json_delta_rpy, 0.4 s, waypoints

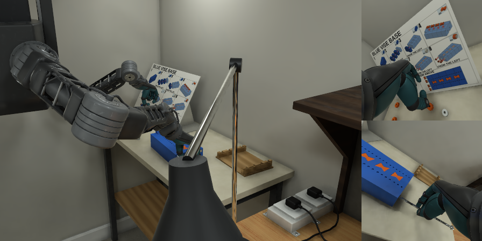R 479 -298 56, 0 0 -100, 100 0 0, 1, tips 15 38 124, 24 54 126, 6 55 125, -10 43 56. L 537 199 120, 7 5 -100, -86 -50 -9, 14, tips 18 -27 106, 17 -68 107, 6 -43 75, -10 -40 66. Base. Camera -1 -1218 595, 42 84 -34, 90 -44 0

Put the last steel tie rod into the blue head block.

{"right": {"position": {"x": -1.5, "y": 38.3, "z": 0.1}, "rotation": {"roll": 0.2, "pitch": 0.4, "yaw": 0.5}, "grip": 0.00, "thumb": {"thumb_x": 0.0, "thumb_y": 1.0, "thumb_z": -0.5}, "index": {"index_x": 0.0, "index_y": -0.5, "index_z": -0.5}, "middle": {"middle_x": 0.1, "middle_y": 0.0, "middle_z": -0.5}, "ring": {"ring_x": 0.0, "ring_y": 0.1, "ring_z": 0.0}}, "left": {"position": {"x": 0.0, "y": -0.4, "z": -0.1}, "grip": 0.15, "thumb": {"thumb_x": 0.0, "thumb_y": 0.1, "thumb_z": 0.0}, "index": {"index_x": 0.0, "index_y": -0.1, "index_z": 0.0}, "middle": {"middle_x": 0.2, "middle_y": -0.1, "middle_z": -0.3}, "ring": {"ring_x": 0.5, "ring_y": 0.0, "ring_z": -0.2}}, "base": {"forward": -0.2, "left": 0.0, "turn_left": 0.0}}
